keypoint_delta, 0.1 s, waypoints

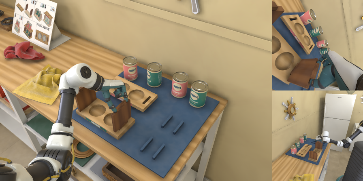R -87 727 718, 37 88 -29, 61 1 79, 38, tips 15 9 125, 15 79 125, 6 45 63, -10 43 56, -22 41 51. Base. Camera 894, -2 68 74, 100 3 0

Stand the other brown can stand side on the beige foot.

R501505500508500512490500488t500512499i501489499m500500500r500500500l501499500 B500500500
